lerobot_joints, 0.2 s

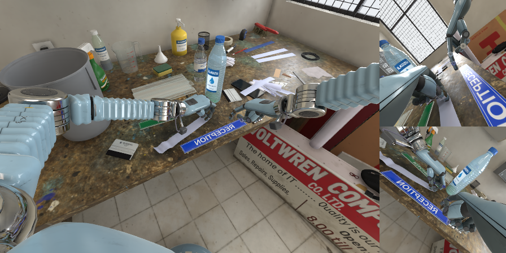R joints 107 43 -136 92 67 2 52, 569 -63 963, -11 -12 -99, 68 72 -16, 0, tips 35 119 86, 32 166 127, 6 62 69, -9 58 63, -21 58 57. L joints 52 57 -74 91 9 -10 67, 606 99 929, 20 -16 -97, -78 57 -25, 0, tips 19 -79 127, 18 -98 127, 6 -71 76, -9 -63 70, -20 -60 62. Torso joints 480. Head 17 49. Camera 102 22 1435, 63 20 -75, 30 -96 0
{"right_j1.pos": 106.7, "right_j2.pos": 43.3, "right_j3.pos": -136.2, "right_j4.pos": 91.8, "right_j5.pos": 67.2, "right_j6.pos": 1.9, "right_j7.pos": 51.7, "right_grip.pos": 0, "right_thumb_x.pos": 34.5, "right_thumb_y.pos": 119.3, "right_thumb_z.pos": 85.7, "right_index_x.pos": 31.7, "right_index_y.pos": 166.3, "right_index_z.pos": 126.9, "right_middle_x.pos": 6.1, "right_middle_y.pos": 62.4, "right_middle_z.pos": 68.9, "right_ring_x.pos": -9.2, "right_ring_y.pos": 58.2, "right_ring_z.pos": 62.6, "right_little_x.pos": -21.0, "right_little_y.pos": 57.8, "right_little_z.pos": 56.6, "left_j1.pos": 52.5, "left_j2.pos": 56.7, "left_j3.pos": -74.1, "left_j4.pos": 90.6, "left_j5.pos": 9.4, "left_j6.pos": -10.0, "left_j7.pos": 67.1, "left_grip.pos": 0, "left_thumb_x.pos": 18.6, "left_thumb_y.pos": -79.3, "left_thumb_z.pos": 126.5, "left_index_x.pos": 17.9, "left_index_y.pos": -97.7, "left_index_z.pos": 127.3, "left_middle_x.pos": 6.4, "left_middle_y.pos": -70.9, "left_middle_z.pos": 76.1, "left_ring_x.pos": -9.1, "left_ring_y.pos": -63.2, "left_ring_z.pos": 70.3, "left_little_x.pos": -20.4, "left_little_y.pos": -60.3, "left_little_z.pos": 61.9, "t1.pos": 479.5, "pan.pos": 17.2, "tilt.pos": 48.6}

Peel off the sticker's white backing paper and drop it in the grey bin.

{"right_j1.pos": 106.8, "right_j2.pos": 43.0, "right_j3.pos": -136.6, "right_j4.pos": 91.6, "right_j5.pos": 67.2, "right_j6.pos": 2.3, "right_j7.pos": 51.9, "right_grip.pos": 0, "right_thumb_x.pos": 34.7, "right_thumb_y.pos": 119.1, "right_thumb_z.pos": 85.7, "right_index_x.pos": 31.5, "right_index_y.pos": 166.8, "right_index_z.pos": 127.4, "right_middle_x.pos": 5.9, "right_middle_y.pos": 61.8, "right_middle_z.pos": 69.3, "right_ring_x.pos": -9.5, "right_ring_y.pos": 58.1, "right_ring_z.pos": 62.5, "right_little_x.pos": -20.8, "right_little_y.pos": 58.0, "right_little_z.pos": 57.1, "left_j1.pos": 46.1, "left_j2.pos": 55.3, "left_j3.pos": -66.8, "left_j4.pos": 90.1, "left_j5.pos": 4.7, "left_j6.pos": -8.7, "left_j7.pos": 66.3, "left_grip.pos": 0, "left_thumb_x.pos": 15.9, "left_thumb_y.pos": -81.5, "left_thumb_z.pos": 125.4, "left_index_x.pos": 17.6, "left_index_y.pos": -97.2, "left_index_z.pos": 127.4, "left_middle_x.pos": 7.1, "left_middle_y.pos": -68.4, "left_middle_z.pos": 79.5, "left_ring_x.pos": -9.2, "left_ring_y.pos": -63.2, "left_ring_z.pos": 70.3, "left_little_x.pos": -19.6, "left_little_y.pos": -60.4, "left_little_z.pos": 62.0, "t1.pos": 479.5, "pan.pos": 17.2, "tilt.pos": 48.7}
